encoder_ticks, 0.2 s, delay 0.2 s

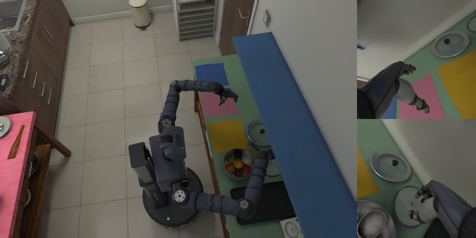R joints 111 30 -109 87 87 -52 38, 637 -79 892, 0 0 -100, 91 41 0, 22, tips 15 21 124, 15 72 125, 6 43 74, -10 40 67, -21 40 59. L joints 84 69 -58 110 73 -86 37, 530 340 953, 0 0 -100, -100 0 0, 96, tips 15 12 123, 21 -106 124, 4 -106 125, -13 -107 122, -28 -104 102. Torso joints 518. Base. Camera 52 -527 2378, 7 50 -86, 97 -23 -6
3310,2386,810,3038,3038,1456,2479,22,15,21,124,15,72,125,6,43,74,-10,40,67,-21,40,59,2999,2833,1389,3300,2882,1066,2473,96,15,12,123,21,-106,124,4,-106,125,-13,-107,122,-28,-104,102,518,0,0,2048

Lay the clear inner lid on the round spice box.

3257,2338,791,2888,3055,1493,2424,22,15,21,124,15,72,125,6,44,74,-10,40,67,-21,40,59,3000,2833,1390,3300,2883,1064,2473,96,15,12,123,21,-106,124,4,-106,125,-13,-107,122,-28,-104,102,517,0,0,2048
